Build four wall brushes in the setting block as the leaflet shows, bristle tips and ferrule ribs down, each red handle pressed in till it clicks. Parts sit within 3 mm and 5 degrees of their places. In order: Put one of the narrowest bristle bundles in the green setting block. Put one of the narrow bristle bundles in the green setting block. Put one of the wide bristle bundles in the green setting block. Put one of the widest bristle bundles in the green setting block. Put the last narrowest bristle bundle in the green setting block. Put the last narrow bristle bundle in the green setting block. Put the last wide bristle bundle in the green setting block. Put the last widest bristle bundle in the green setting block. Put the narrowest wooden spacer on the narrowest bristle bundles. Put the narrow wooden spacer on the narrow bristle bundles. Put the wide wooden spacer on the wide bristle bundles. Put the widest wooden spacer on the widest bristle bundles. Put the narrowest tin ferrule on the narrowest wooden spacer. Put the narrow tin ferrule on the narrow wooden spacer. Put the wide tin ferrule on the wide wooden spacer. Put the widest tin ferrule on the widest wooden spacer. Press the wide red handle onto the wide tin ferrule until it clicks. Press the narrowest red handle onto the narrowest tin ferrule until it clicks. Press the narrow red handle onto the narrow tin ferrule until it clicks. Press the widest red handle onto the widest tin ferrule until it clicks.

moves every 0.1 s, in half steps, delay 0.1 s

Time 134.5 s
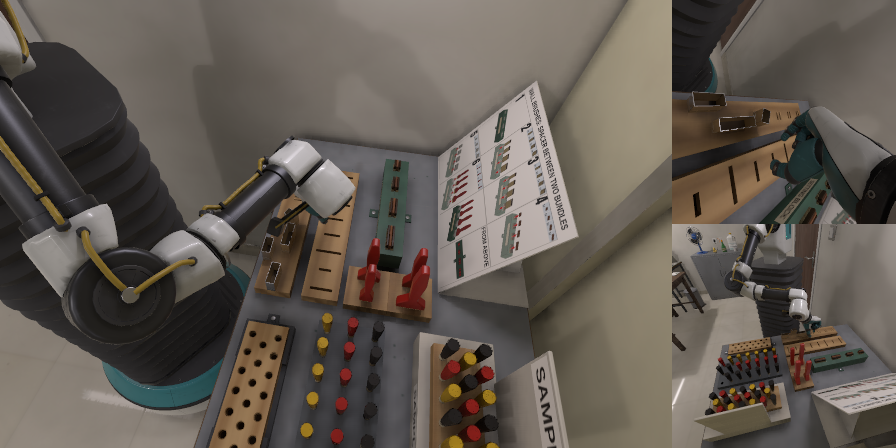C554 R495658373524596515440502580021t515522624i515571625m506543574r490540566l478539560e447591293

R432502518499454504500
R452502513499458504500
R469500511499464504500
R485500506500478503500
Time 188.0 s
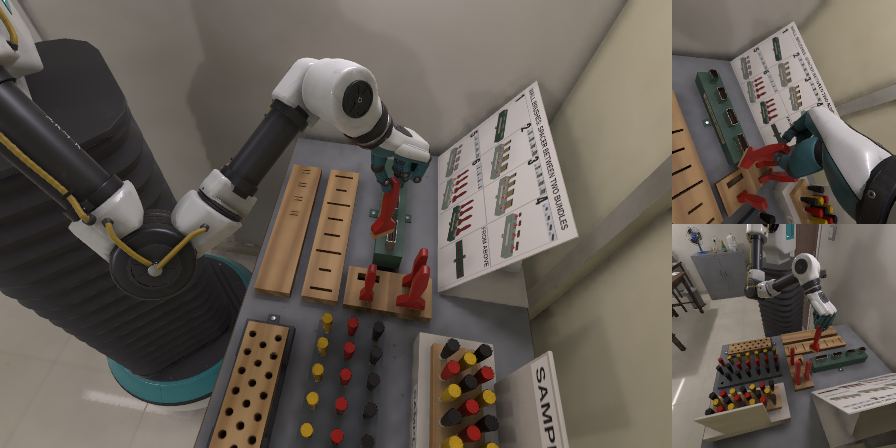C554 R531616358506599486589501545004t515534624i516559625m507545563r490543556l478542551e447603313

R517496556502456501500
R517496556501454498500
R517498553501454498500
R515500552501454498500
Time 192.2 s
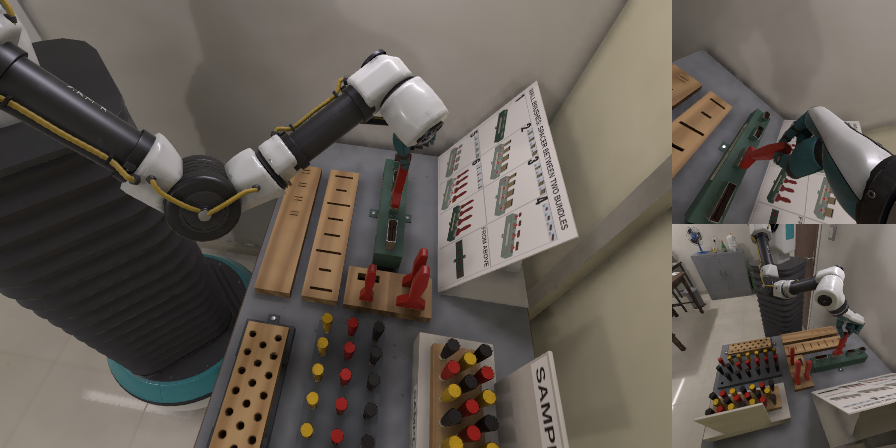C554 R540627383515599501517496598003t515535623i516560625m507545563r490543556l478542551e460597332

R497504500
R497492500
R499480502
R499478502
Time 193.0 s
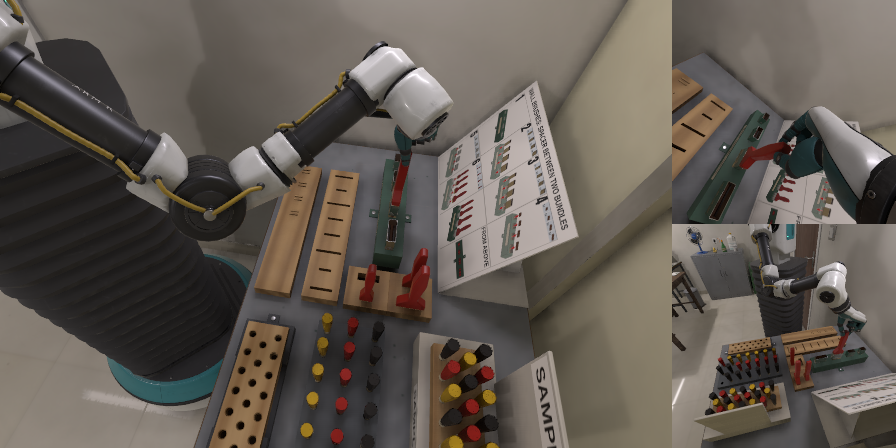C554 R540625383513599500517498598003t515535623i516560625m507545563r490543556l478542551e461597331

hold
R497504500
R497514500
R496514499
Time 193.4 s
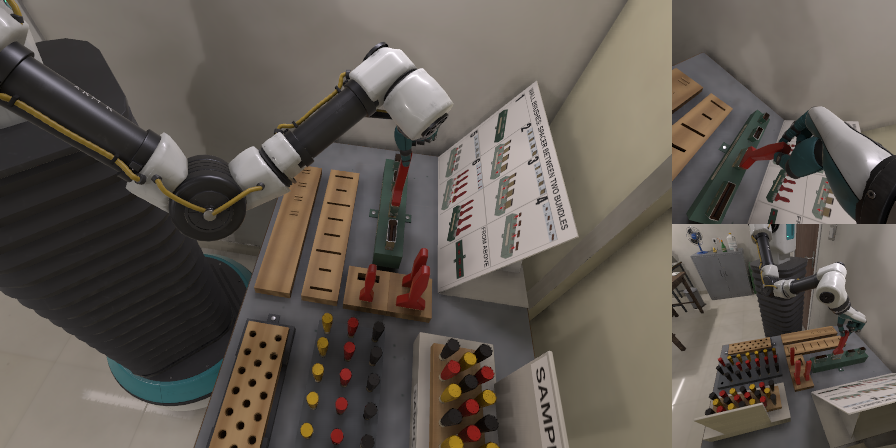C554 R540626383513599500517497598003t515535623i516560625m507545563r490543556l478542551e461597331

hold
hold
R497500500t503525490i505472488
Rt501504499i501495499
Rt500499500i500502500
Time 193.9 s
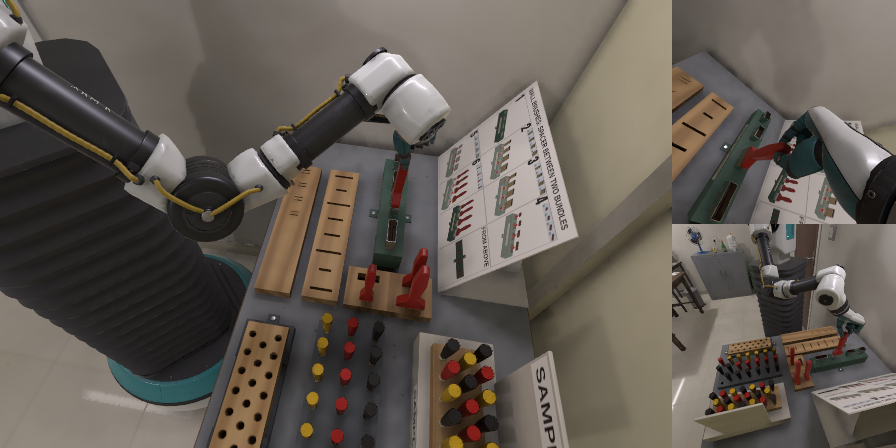C554 R540627383514599500517497598004t515534624i516560626m507545563r490543556l478542551e460597331

Rt500497500i500504500
Rt500493500i499508500m500500502r500499501l500499501
Rt500491500i499509499m500501504r500499502
Rt501494500i500505499m500499505r500498506l501498505
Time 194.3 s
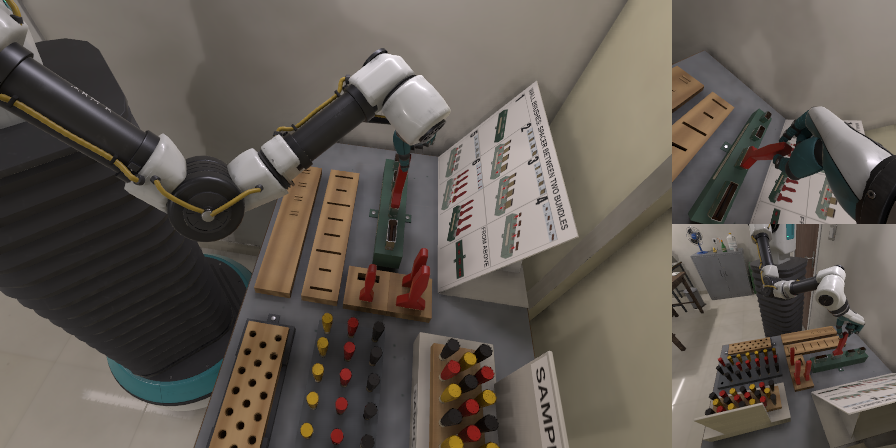C554 R540628383513599500517498598010t514530624i516565626m507545563r490543556l478541551e460598332

Ri500501500m499498508r500499504l501499504
R497484500m499498507r500499507
R497456500m500499504r500499505l500500502
R497436498500504500500t500501501m500500502r500499503
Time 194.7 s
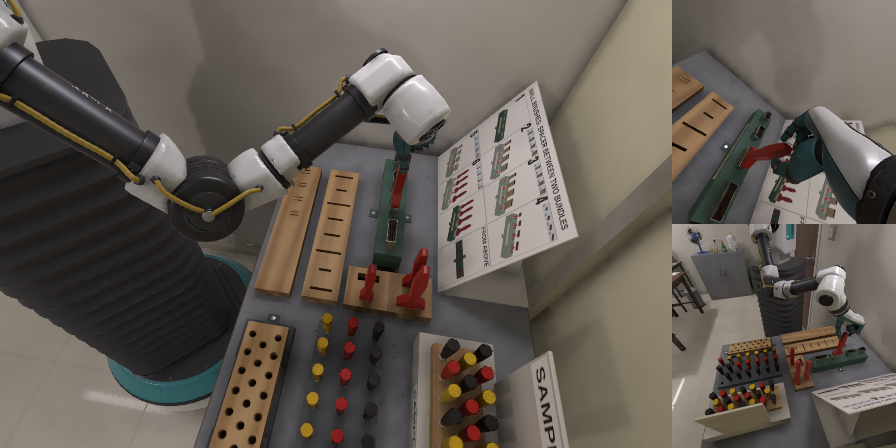C554 R540627383513599500517498598018t515524624i515570626m506543572r490541562l479540555e460597332

R495444491500516500500r500500501l500500502
R490466480499528502500r500500501l500500502
R486480469499538502500
R485482461500542500500l500500501
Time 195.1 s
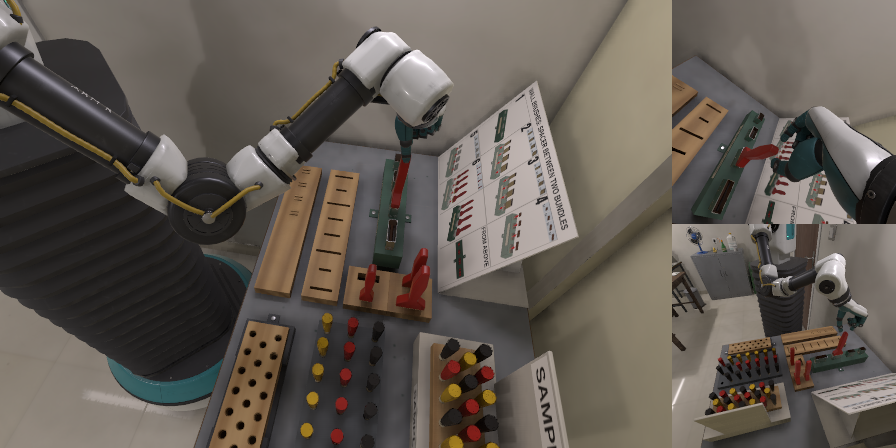C554 R540618381513599499526498597017t515525625i515570626m506543574r490540566l478539558e461597329

R483488454500544500500l501500501
R480490447500544500500
R479494443499544502500
R477494439497544500500
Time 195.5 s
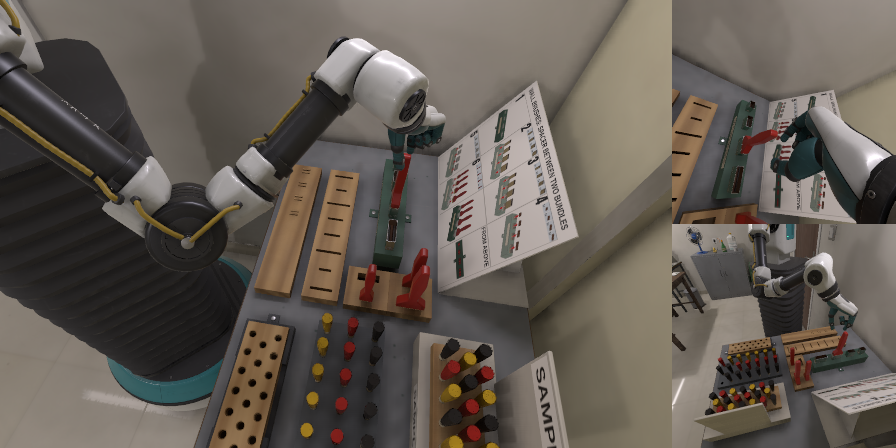C554 R537616372512599495552498585017t515525625i515570626m506543574r490540566l479539559e456599319

R478496434497546500500
R477496432498546499500
R477498432500546500500
R476498430499546502500
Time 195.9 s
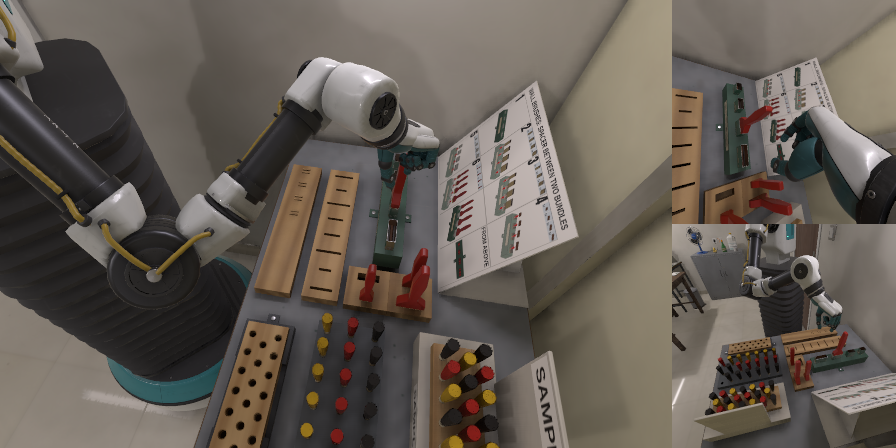C554 R533616360510599491575499566017t515525625i515570626m506543574r490540566l479539559e450597305

R477498432499544502500
R478504434499544502500
R479518438500546500500
R480536441499546502500
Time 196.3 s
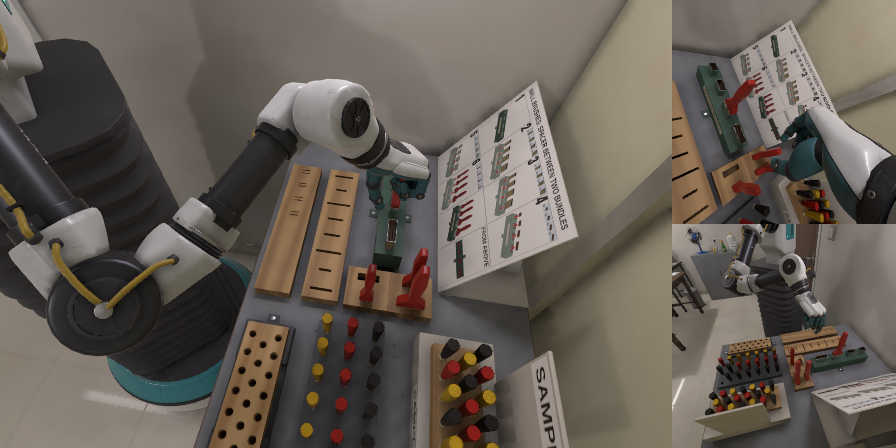C554 R529616346506599488591499542017t515525625i515570626m506543574r490540566l479539559e446589289

R482554445497546500500
R484566452497546500500
R487572462497546500500
R491566470499542502500
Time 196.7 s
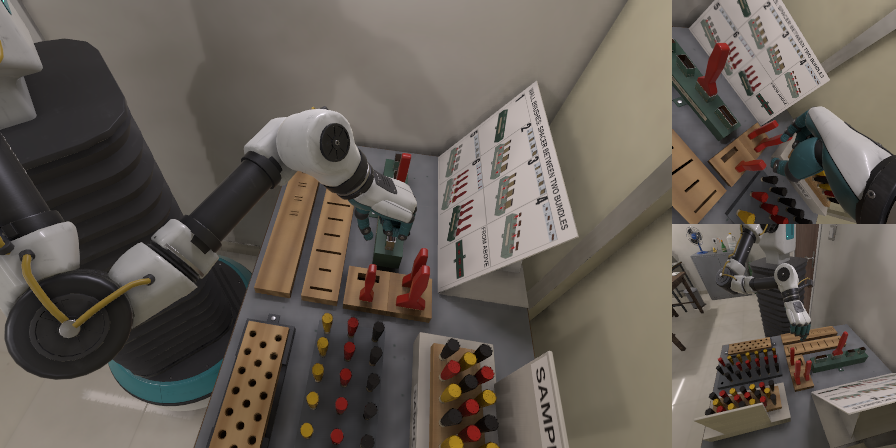C554 R525625335502599487599500512017t515525625i515570626m506543574r490540566l479539559e440590286

R493552479499538502500
R496544489498530499500
R497552498
R497558500
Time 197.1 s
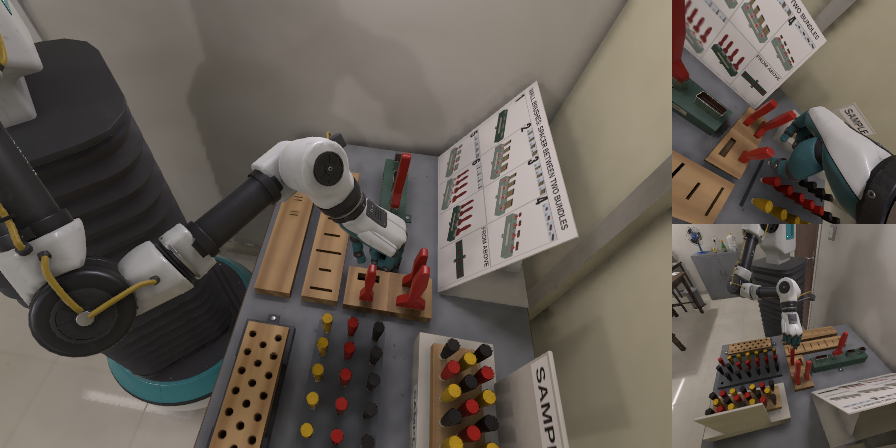C554 R524637330498599486599500487017t515525625i515570626m506543574r490540566l479539559e434600295

R499546502
R499526502500500500500
R500510503
R499502502
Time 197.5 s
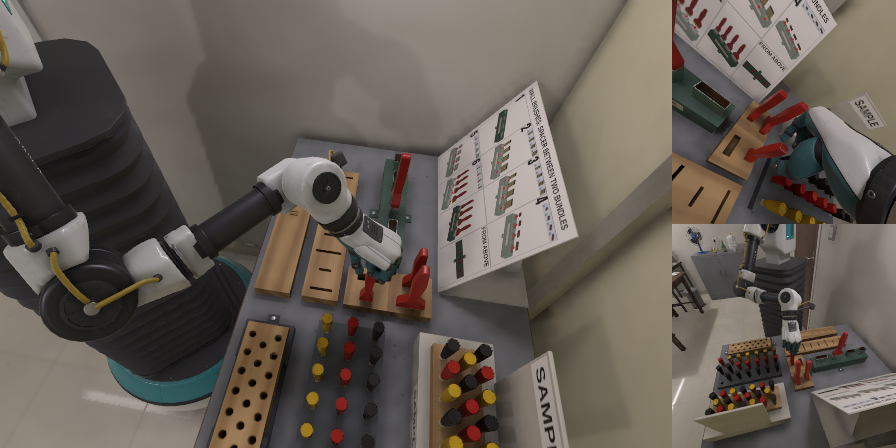C554 R523646330498599486599500485017t515525625i515570626m506543574r490540566l479539559e430605300

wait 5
R500496503
hold
hold
hold
R499498502t500506500i500494500
hold
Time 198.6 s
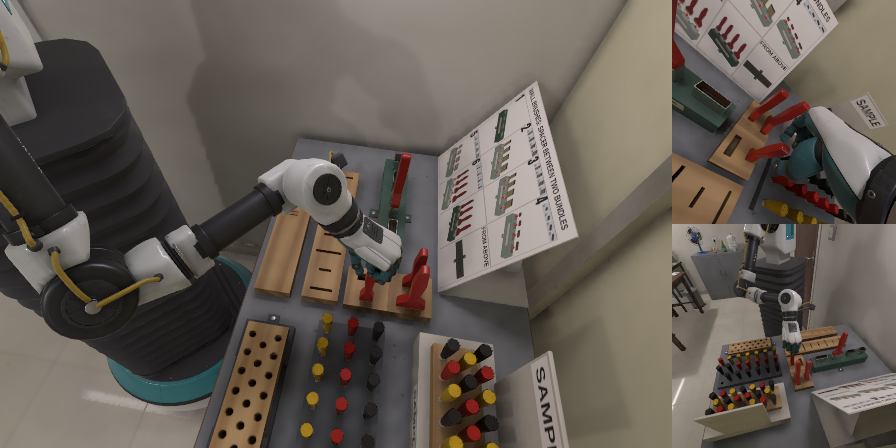C554 R524646330498599486599500485017t515525625i515570626m506543574r490540566l479539559e430605300

R500498503t500506500i500494500
R500498503t499506500i500494500
Rt500505500i501494500
Rt500506500i501493500
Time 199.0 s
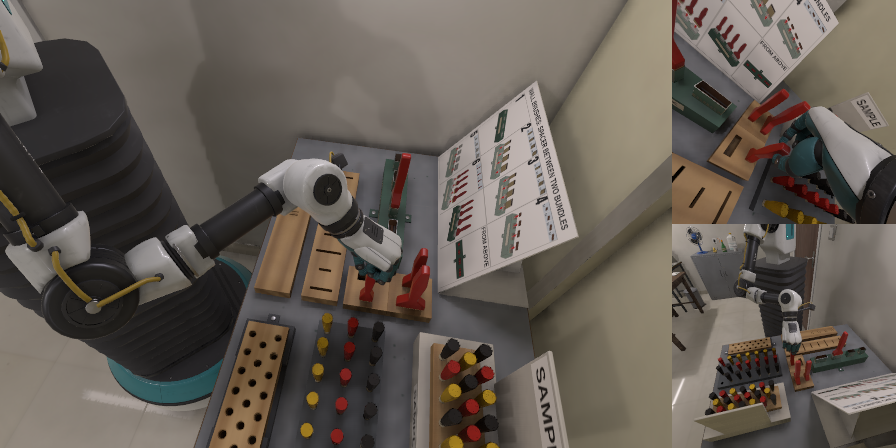C554 R524646330498599486599500485006t515532625i515562626m506543574r490540566l479539559e430605300

Rt501513495i502486495r500500499
Rt503529487i505472486m500500497r500500497l500500498
Rt506542476i508460475
Rt507543475i509461475m500500497r500500497l500500497
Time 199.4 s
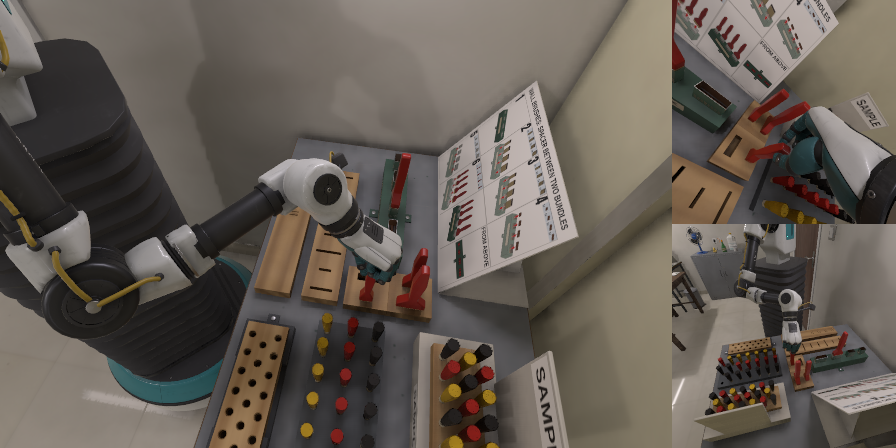C554 R524646330498599486599500485003t515534625i516559626m506543573r490540565l479539559e430605300

Ri509460475m500500497r500500497
Rm500500497r500500497l501501498
R499488502t506541477i509459474m500500497r500500497l501501498
R499462502
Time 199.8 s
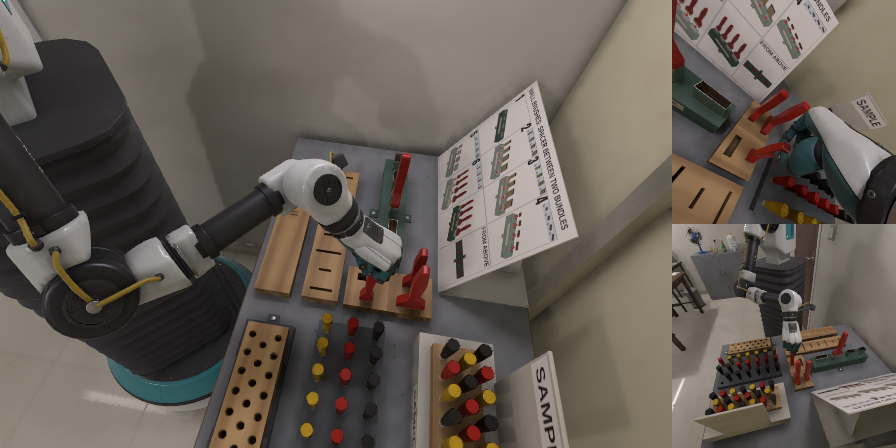C554 R524646330498599486599500485001t515536624i516560626m506544569r490540561l479540556e430605300

R497434508500496500500t506540477m500500497r500500497l500500498
R493414522499484502500
R488410541499470502500m500500497r500501498l500500498
R485416562500460500500
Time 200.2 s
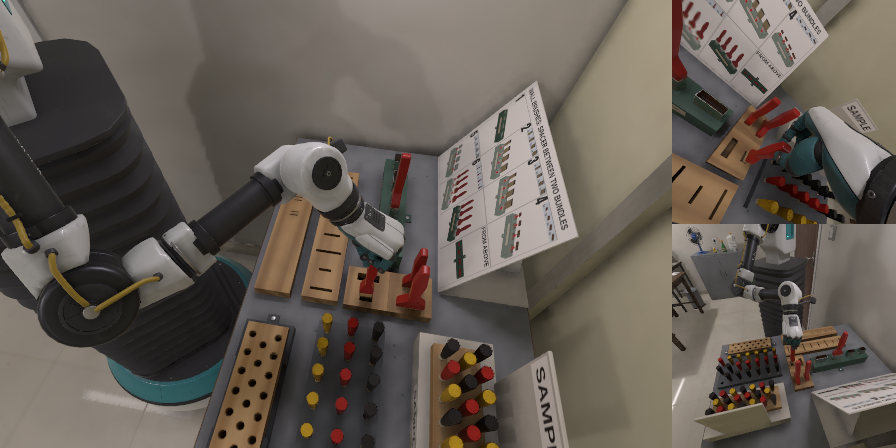C554 R523637332499599486599500488001t515536624i516560626m506544566r491540558l479540553e433602296

R484430576500456500500
R486446590500456500500t507540477m500501498r499501499l500501499
R490460601500456500500
R493476611502456501500
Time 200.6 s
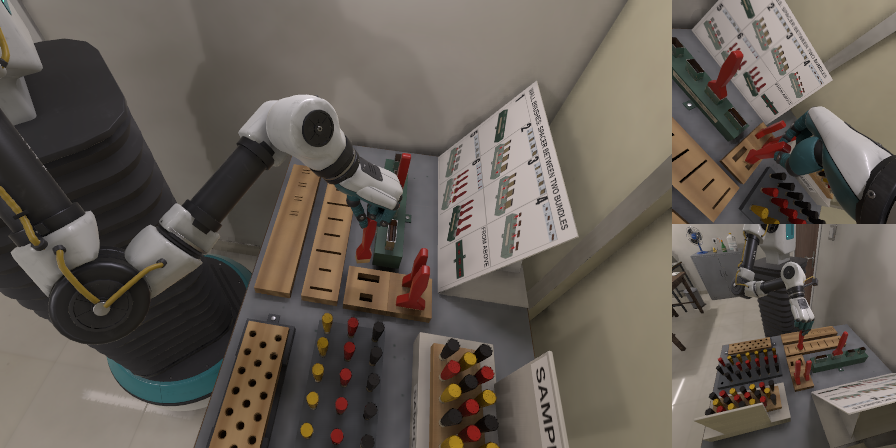C554 R521623344503599486599500515001t515536624i516560626m506544564r490541557l479541552e437602300

R497488614502456501500r500502499
R505494618500454500500
R514496619500454500500
R522496618500454500500
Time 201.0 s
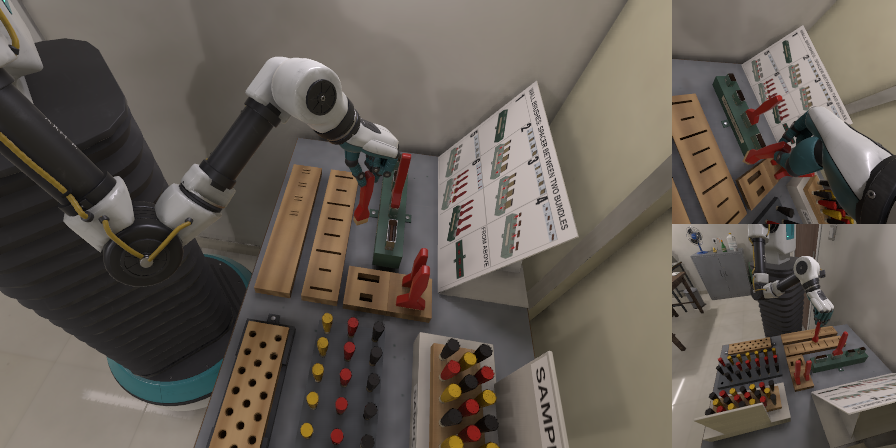C554 R521620366506599488590500544001t515536624i516560626m506545562r490543556l478541551e438611324

R530498615500456500500
R537496612501456498500
R543498607501454498500
R548500601501454498500
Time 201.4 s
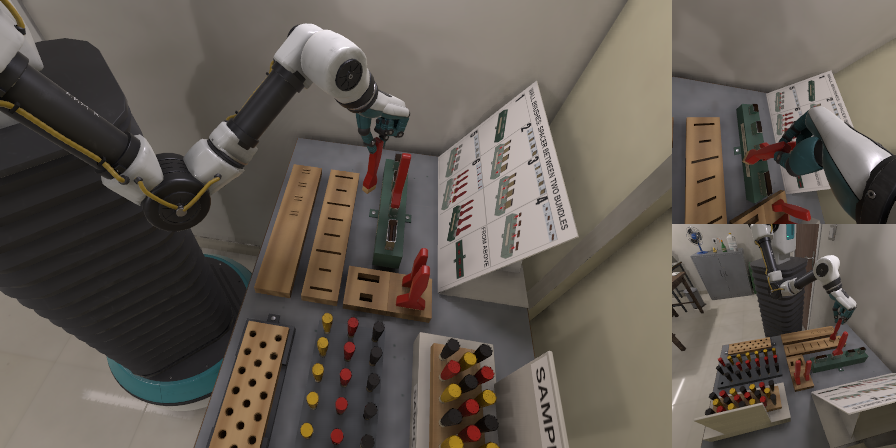C554 R527620388509599489573501568001t515536624i516560626m506545562r490543556l478541551e443609346

R552504593501456498500
R553506582501456498500
R550508572503456500500
R546508558501456498500
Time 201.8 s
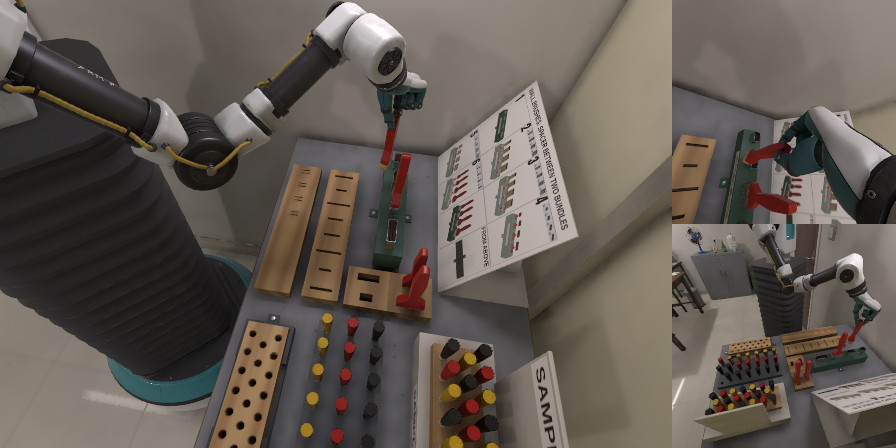C554 R537622406512599493550501587001t515536624i516560626m506545562r490543556l478541551e453600359

R537508547501458498500
R527504531501460498500
R515502517503468500500
R505498506501482498500
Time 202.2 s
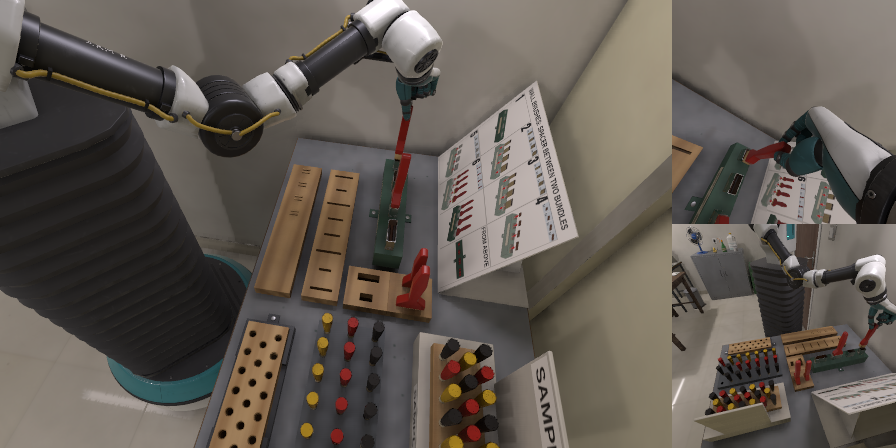C554 R545624416513599497523500597001t515536624i516560626m506545562r490543556l478541551e463589365

hold
hold
R496496499500500500500
hold
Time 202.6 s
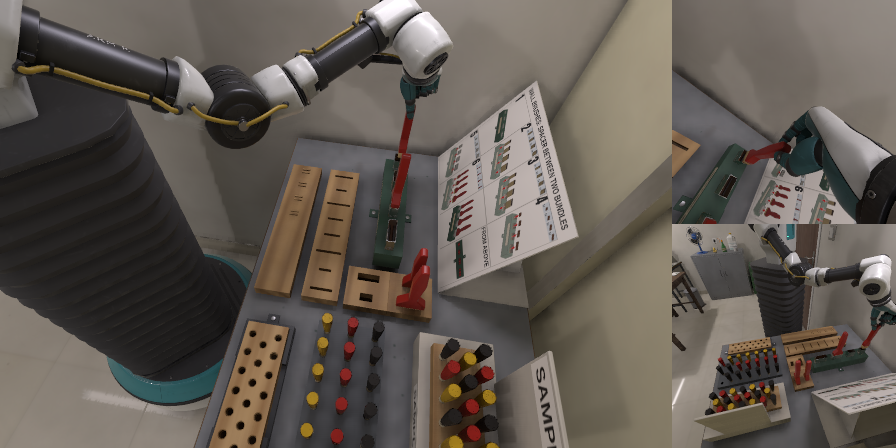C554 R546624417514599498515500599001t515536624i516560626m506545562r490543556l478541551e465586366

R497500498502500501500
R498506496506504502500
R496514495507506501500
R497520498
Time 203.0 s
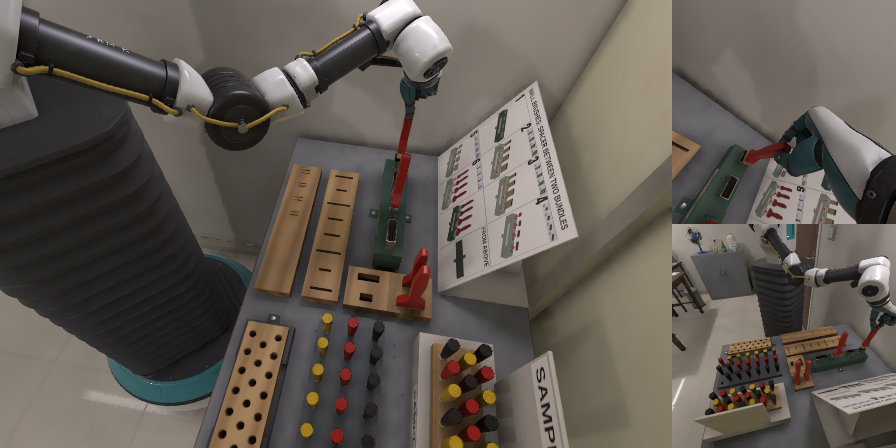C554 R546625417513599500517498599001t515536624i516560626m506545562r490543556l478541551e465586365

R496518499503502500500
R497512500
R497502500
hold
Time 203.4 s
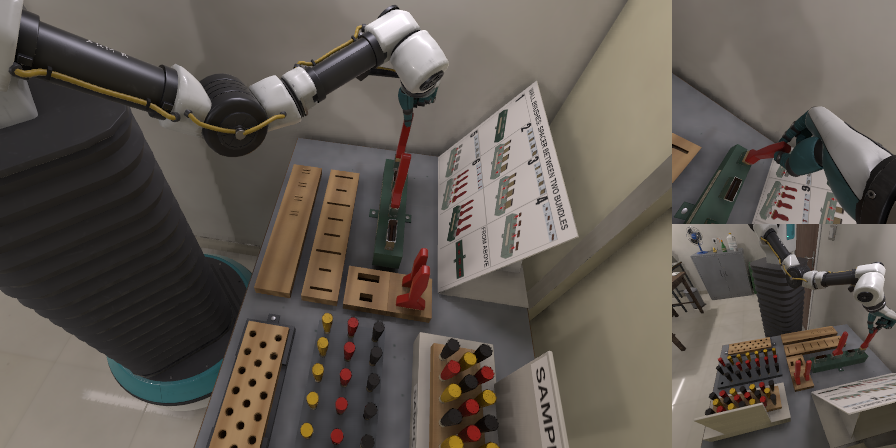C554 R546629417513599502518496598001t515536624i516560626m506545562r490543556l478541551e464588364

hold
hold
hold
R496494499
hold
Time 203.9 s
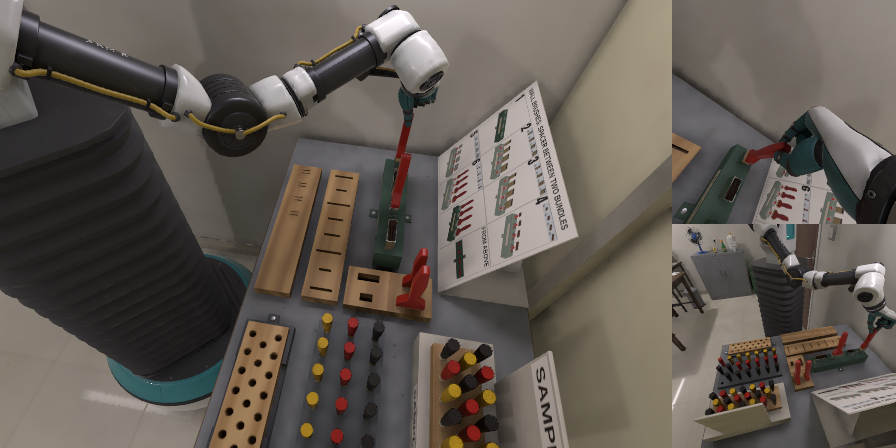C554 R546629417513599502518496598001t515536624i516560626m506545562r490543556l478541551e464588364

Rt508540478
hold
hold
R497504500
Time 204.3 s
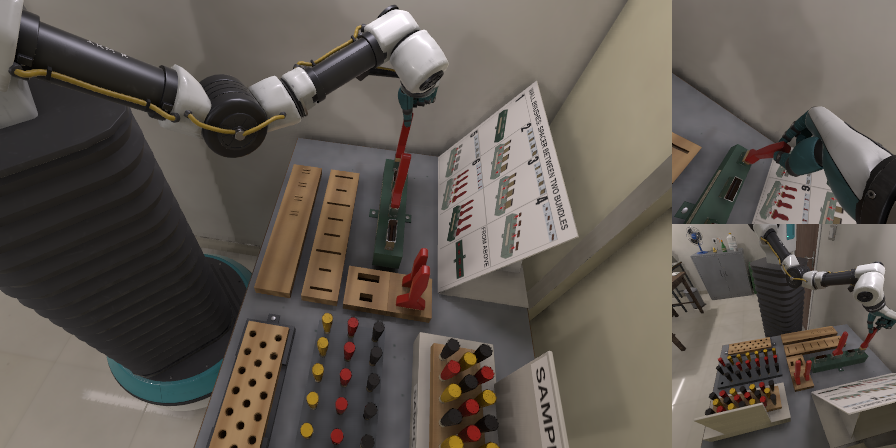C554 R546628416513599502518496598002t515536624i516560626m506545562r490543556l478541551e464588363

R497514500
R496520502
R496520502
R496518499
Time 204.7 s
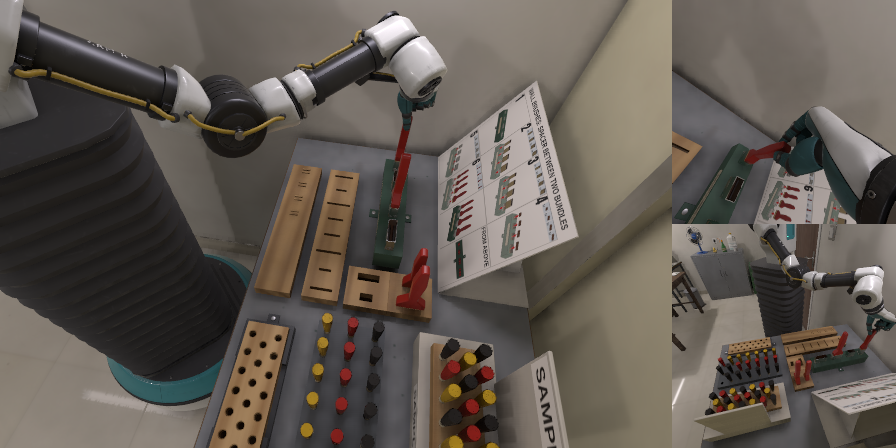C554 R546631417513599502518496598002t515536624i516560626m506545562r490543556l478541551e464589363

R496524499
R496528499
R496530499
Rt506540477
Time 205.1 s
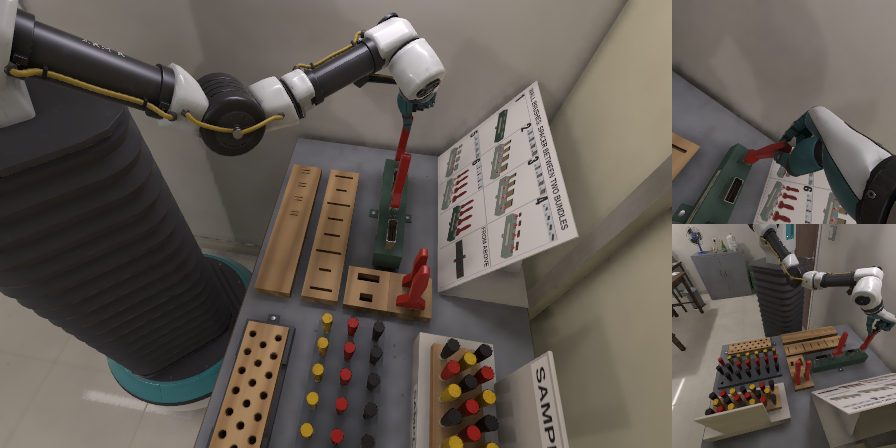C554 R546631417514599502518495598001t515536624i516560625m506545562r490543556l478541551e464588364

hold
R493516499
R493504499
R496490499
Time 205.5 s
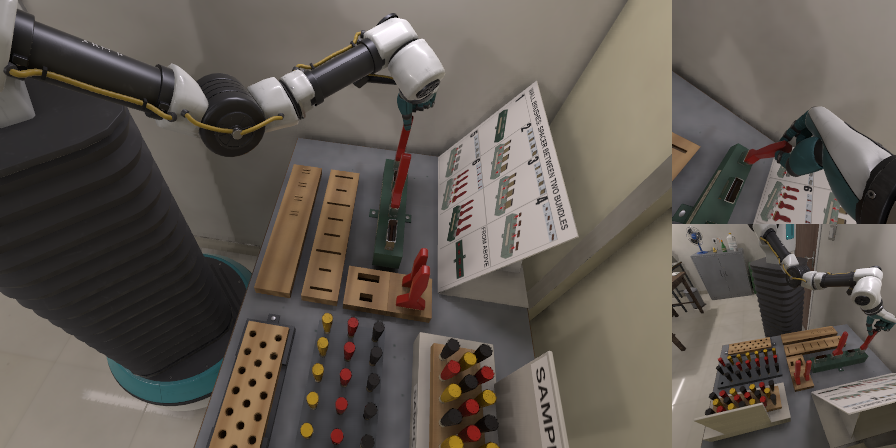C554 R546631417514599502518495598001t514537623i515561625m506545562r490543556l478541551e464588364

R496478499
R496478499
R496482499
hold
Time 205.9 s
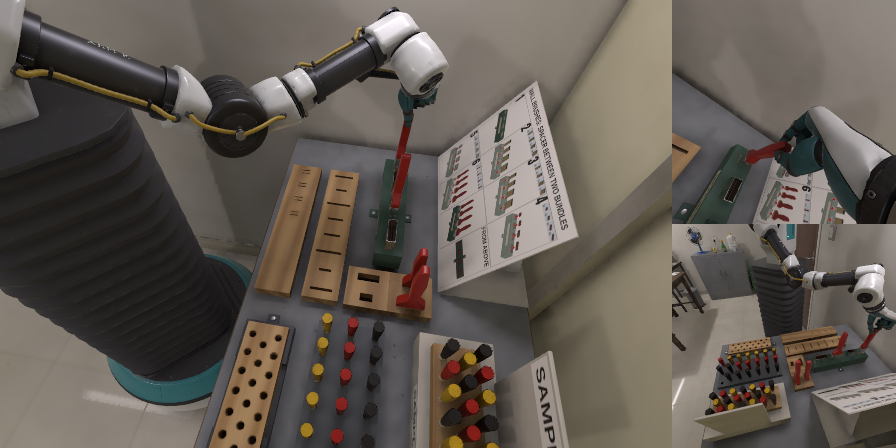C554 R546629417513599502518496598001t514537623i516561625m506545562r490543556l478541551e464589363

hold
hold
R497506500
R497514500
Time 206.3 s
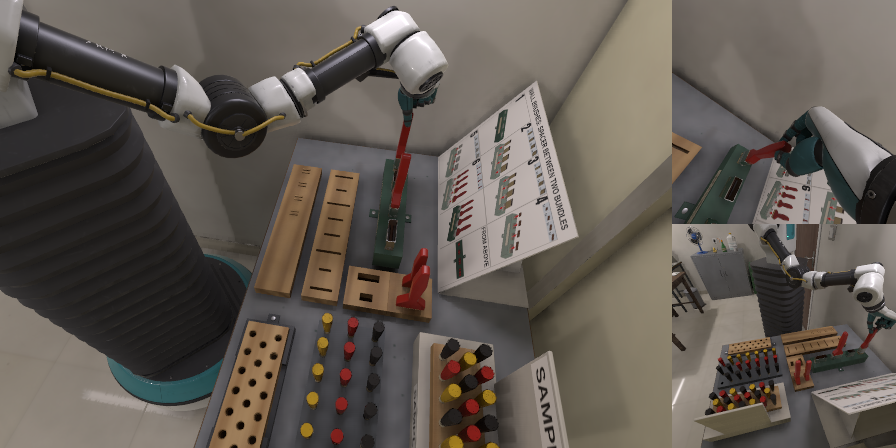C554 R546629416513599502518496598001t514537623i516561625m506545562r490543556l478541551e464588363

R496514502
hold
hold
hold
Rt503522491i504476490
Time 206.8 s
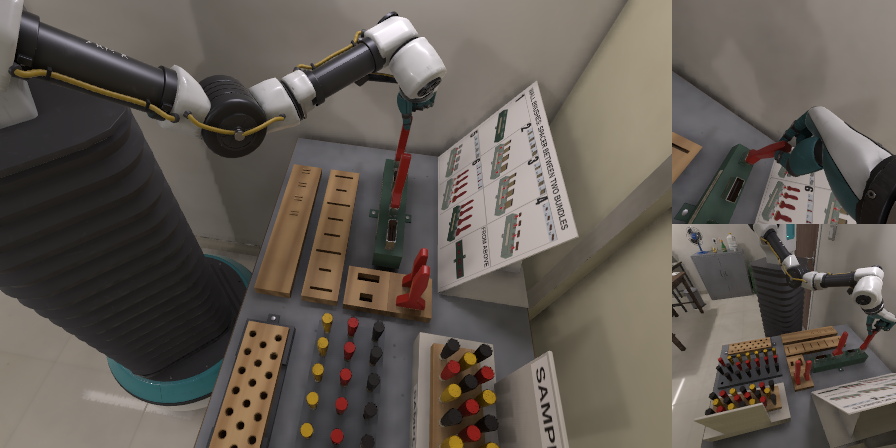C554 R546631417513599502518496598001t514537623i516561625m506545562r490543556l478541551e464589363

Rt501500500i500499500
Rt500498500i499502500
Rt499497500i497504500
Rt500490499i499509499m500500502r500499502l500499501
